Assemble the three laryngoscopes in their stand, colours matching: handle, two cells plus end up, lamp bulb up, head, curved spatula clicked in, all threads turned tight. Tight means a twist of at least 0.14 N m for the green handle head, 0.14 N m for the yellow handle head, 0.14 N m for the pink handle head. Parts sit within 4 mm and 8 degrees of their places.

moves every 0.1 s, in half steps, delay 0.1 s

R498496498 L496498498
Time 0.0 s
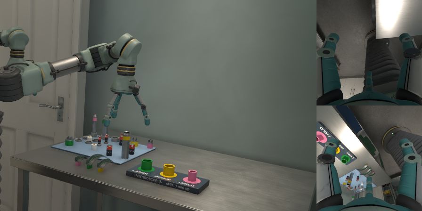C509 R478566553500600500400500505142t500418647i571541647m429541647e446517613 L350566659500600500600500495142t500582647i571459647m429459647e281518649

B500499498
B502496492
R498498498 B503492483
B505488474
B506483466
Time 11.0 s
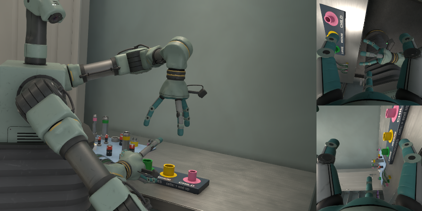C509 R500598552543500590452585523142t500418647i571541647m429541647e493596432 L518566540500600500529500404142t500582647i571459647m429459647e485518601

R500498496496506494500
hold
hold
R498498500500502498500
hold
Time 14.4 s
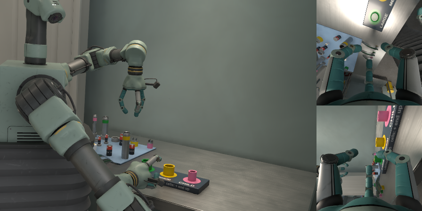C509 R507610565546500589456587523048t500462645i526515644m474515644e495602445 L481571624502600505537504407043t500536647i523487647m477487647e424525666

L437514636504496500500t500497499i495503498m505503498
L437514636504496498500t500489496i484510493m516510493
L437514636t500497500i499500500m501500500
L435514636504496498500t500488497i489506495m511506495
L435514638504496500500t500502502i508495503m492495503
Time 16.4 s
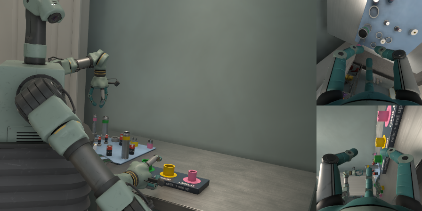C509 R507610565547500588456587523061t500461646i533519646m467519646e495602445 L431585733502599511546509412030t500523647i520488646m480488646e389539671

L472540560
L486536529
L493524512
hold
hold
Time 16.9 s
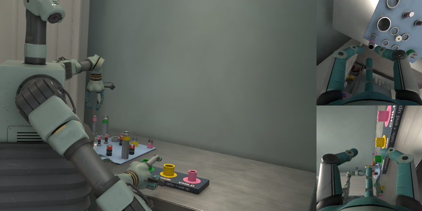C509 R507610565547500588456587523061t500461646i533519646m467519646e495602445 L427591743502599513547511412030t500523647i520488646m480488646e395539671

hold
hold
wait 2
R500496496 L499494492
R500496494 L499492490
hold
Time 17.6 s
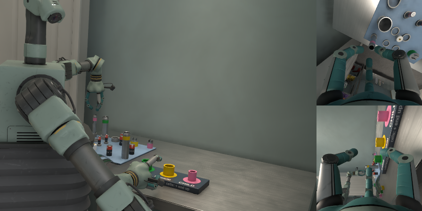C509 R507610565547500588456587523061t500461646i533519646m467519646e495602445 L427592743503599514547511413030t500523647i520488646m480488646e395539671

hold
hold
hold
L496510496
L496526498
L494542498
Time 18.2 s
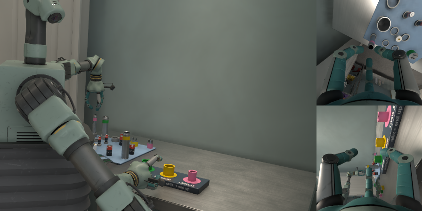C509 R507610565547500588456587523061t500461646i533519646m467519646e495602444 L427591743503599514547511413030t500523647i520488646m480488646e394539671

R498498498 L496550498
L496548496
L498542496
L498532496500500500500
L498524496t500495499i497502500m503502500
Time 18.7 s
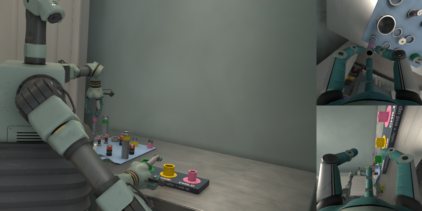C509 R507610565547500588456587523061t500461646i533519646m467519646e495602444 L426602743502599514547511413030t500523647i520488646m480488646e393543671

L498514496t500494499
L498508496i496502500m504502500
Lt500496500i496502500m504502500
L498500496t500496500i496502500m504502500
Li496502500m504502500
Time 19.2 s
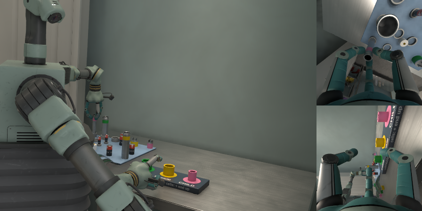C509 R507610565547500588456587523061t500461646i533519646m467519646e495602444 L426605743502599514547511413020t500517646i516490646m484490646e393544671

Lt500498499i496502498m504502498
Lt500492496i489507494m511507494
Lt500487493i482511489m518511489
Lt500485492i481511488m519511488
hold
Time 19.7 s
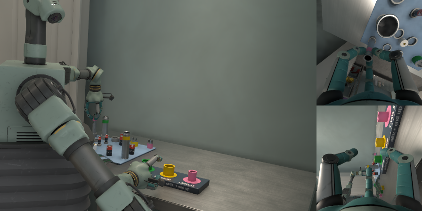C509 R507610565547500588456587523061t500461646i533519646m467519646e495602444 L426605743502599514547511413015t500515646i514492646m486492646e394544671

L498484496
L498464496
L500434494
L501402492
L507376486e514452497
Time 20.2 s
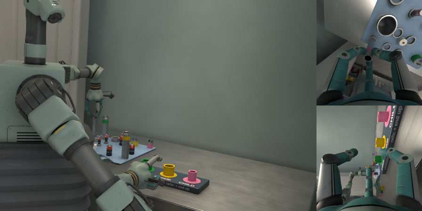C509 R507610565547500589456587523061t500461646i533519646m467519646e495602444 L426601743502599514547511412015t500515646i514492646m486492646e393542671

L514360477
L525358460
L536366442
L549384425
L562404410
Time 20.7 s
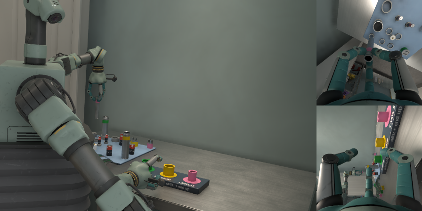C509 R507610565547500588456587523061t500461646i533519646m467519646e495602444 L430577738503599514547511412015t500515646i514492646m486492646e393534671

L573426397
L580446387
L584466381
L586482378e512488499
L587496376
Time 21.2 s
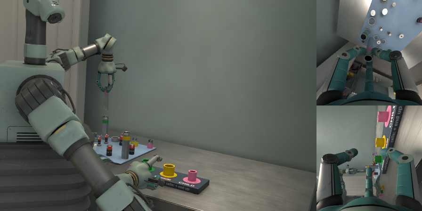C509 R507610565547500588456587523061t500461646i533519646m467519646e495602444 L445563720502599514547511413015t500515646i514492646m486492646e392530670

L587504376
L586510378
L586514378
L588514378
L588514378
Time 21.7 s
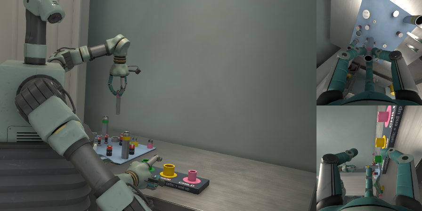C509 R507610565547500588456587523061t500461646i533519646m467519646e495602444 L462564697502599514547512413015t500515646i514492646m486492646e397529670

L589514376
L586514378i483511490m519509489
L586514378
L586514378
L586514378
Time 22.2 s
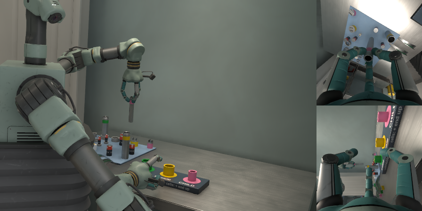C509 R507610565547500588456587523061t500461646i533519646m467519646e495602444 L480567673502599514547512413015t500515646i514492646m486492646e411526669

L588514378
L588514378
L588514378
L586512378
L586514378
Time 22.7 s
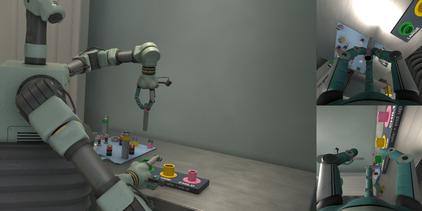C509 R507610565547500588456587523061t500461646i533519646m467519646e495602444 L498571650502599514547511413015t500515646i514492646m486492646e431525664

L586512378
L586514378
L586514378
L586514378
L586514378
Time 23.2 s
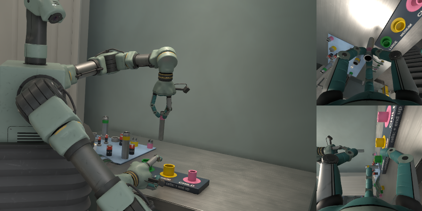C509 R507610565547500588456587523061t500461646i533519646m467519646e495602444 L516574627502599514547511413015t500515646i514492646m486492646e453525652

L586514380e603514397
L586514380e598520390
L586514380e594520380
L584518383e585516375
L580522389e573516375
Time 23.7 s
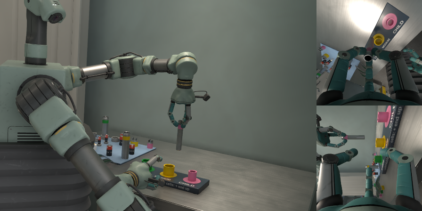C509 R507610564547500588456587523061t500461646i533519646m467519646e495602444 L533577604502599514547511413015t500515646i514492646m486492646e473527632

L562532412
L540540443
L518538471
L505526490
hold
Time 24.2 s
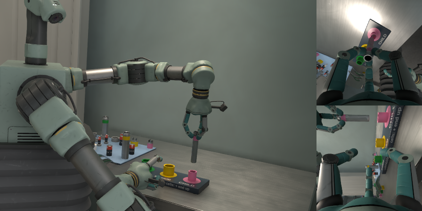C509 R507610564547500588456587523061t500461646i533519646m467519646e495602444 L546585587502599514547512413015t500515646i514492646m486492646e483532615

hold
Li482511489m518511489
hold
hold
hold
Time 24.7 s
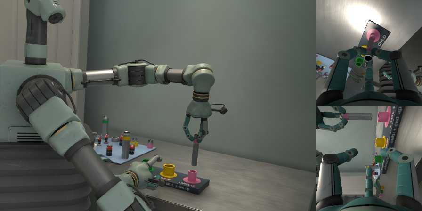C509 R507610564547500589456587523061t500461646i533519646m467519646e495602444 L546586587502599514547511413015t500515646i514492646m486492646e483532615

hold
L494498506
L494498506
L494498506
hold
hold
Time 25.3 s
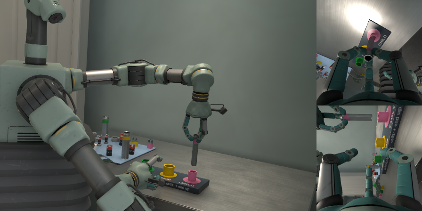C509 R507610564547500588456587523061t500461646i533519646m467519646e495602444 L546586588502599514547511413015t500515646i514492646m486492646e483532615

hold
L498506502496500502500
L498516502494500502500
L498522502492500503500
L498522500
L498522500494500502500
